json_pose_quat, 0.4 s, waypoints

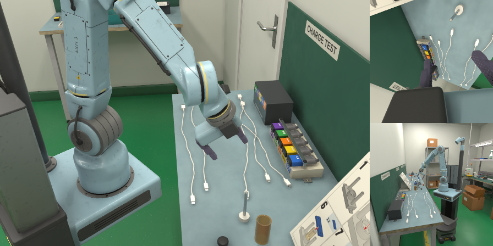R 269 -327 1051, 49 -22 -84, -67 52 -53, 72. Base. Camera -250 -754 1525, 53 65 -54, 76 -65 -3
{"arm": {"position": [0.269, -0.327, 1.051], "rotation": [0.177, -0.439, 0.854, -0.218], "gripper": 0.072}, "base": [0.000, 0.000, 0.000]}

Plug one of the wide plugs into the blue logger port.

{"arm": {"position": [0.367, -0.265, 1.025], "rotation": [0.162, -0.631, 0.725, -0.221], "gripper": 0.055}}
